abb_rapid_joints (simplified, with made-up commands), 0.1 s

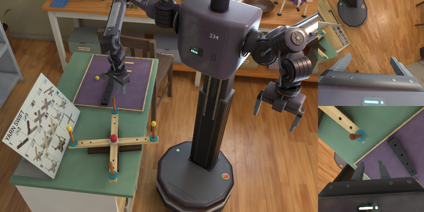R joints 88 108 -122 129 -62 -20 -67, 223 -396 970, 0 0 -100, -13 -99 0, 37. L joints 15 140 4 124 -75 51 126, 330 359 1329, 0 0 -100, 0 100 0, 110. Torso joints 890. Base. Camera 1098 418 2084, -58 -38 -72, -56 83 1
T_ROB_R: MoveAbsJ [87.8,107.6,-121.9,128.8,-61.8,-19.8,-66.8], v10, fine, tool0;
T_ROB_R: g_MoveTo 36.8;
T_ROB_L: MoveAbsJ [15.0,139.5,3.5,124.1,-74.5,51.0,126.1], v10, fine, tool0;
T_ROB_L: g_MoveTo 110.0;
Set_torso [890.1];
Set_base [0.0,0.0,0.0];

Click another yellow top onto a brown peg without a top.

T_ROB_R: MoveAbsJ [84.2,113.7,-120.3,122.9,-57.5,-16.2,-86.9], v400, fine, tool0;
T_ROB_L: MoveAbsJ [15.0,139.9,3.7,123.8,-74.7,51.4,125.9], v20, fine, tool0;
Set_torso [887.4];
Set_base [0.2,0.1,0.0];
